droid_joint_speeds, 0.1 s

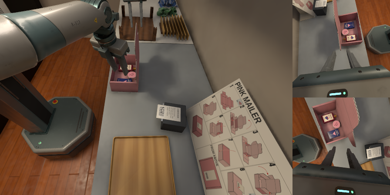R joints 107 38 -108 107 95 -67 8, 628 -149 219, 17 16 -97, 86 -51 6, 47. L joints 91 44 -87 82 109 -73 -57, 709 218 230, 7 -46 -88, -100 2 -9, 45. Torso joints 723. Base. Camera 684 -613 660, 9 58 -81, 100 -6 6

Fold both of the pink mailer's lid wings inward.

[-0.09, -0.08, 0.15, -0.45, 0.23, -0.14, -1.12, 0.66, 0.00, -0.01, 0.00, -0.01, 0.00, 0.00, 0.00, 0.65, 0.000, 0.000, 0.000, 0.00]
